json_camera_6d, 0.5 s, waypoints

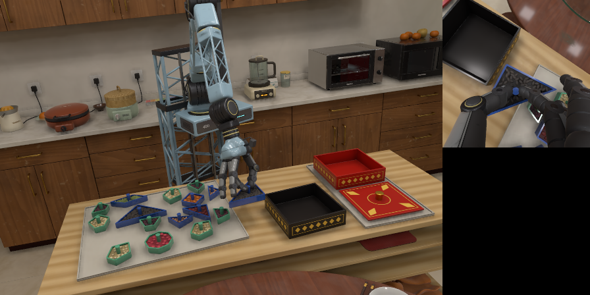R 93 133 1334, 30 95 -1, -75 23 -62, 8, tips 0 -18 175, 30 95 176, 0 14 178, -30 95 176. Base. Camera 782, -9 -92 -39
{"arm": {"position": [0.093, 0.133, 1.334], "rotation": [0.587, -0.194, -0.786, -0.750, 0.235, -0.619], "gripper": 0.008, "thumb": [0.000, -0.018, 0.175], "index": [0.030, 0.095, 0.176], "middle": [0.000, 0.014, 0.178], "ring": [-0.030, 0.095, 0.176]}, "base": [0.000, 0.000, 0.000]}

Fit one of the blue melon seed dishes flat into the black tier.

{"arm": {"position": [0.213, 0.115, 1.353], "rotation": [0.141, -0.057, -0.988, -0.988, 0.050, -0.144], "gripper": 0.000, "thumb": [0.000, -0.008, 0.172], "index": [0.030, 0.095, 0.176], "middle": [0.000, 0.000, 0.172], "ring": [-0.030, 0.096, 0.176]}, "base": [0.000, 0.000, 0.000]}
